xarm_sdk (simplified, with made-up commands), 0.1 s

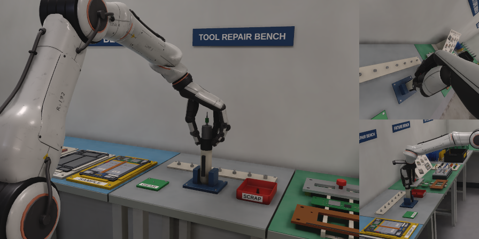R 737 -96 157, 2 1 -100, 55 -83 0, 24, tips 22 45 176, 31 86 177, 6 95 179, -18 86 172, -39 90 155. Camera -305 -424 422, 91 37 -18, 37 -93 1
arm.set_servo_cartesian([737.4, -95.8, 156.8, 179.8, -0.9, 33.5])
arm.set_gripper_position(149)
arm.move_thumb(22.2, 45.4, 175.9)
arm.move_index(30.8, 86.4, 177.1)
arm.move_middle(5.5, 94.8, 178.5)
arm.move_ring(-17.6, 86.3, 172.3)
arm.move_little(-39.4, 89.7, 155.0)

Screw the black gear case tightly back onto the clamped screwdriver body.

arm.set_servo_cartesian([737.2, -96.4, 156.6, 179.8, -0.8, 34.0])
arm.set_gripper_position(0)
arm.move_thumb(32.3, 85.8, 158.9)
arm.move_index(28.8, 67.8, 169.8)
arm.move_middle(6.5, 77.8, 171.5)
arm.move_ring(-17.6, 87.1, 172.4)
arm.move_little(-39.4, 89.6, 155.0)
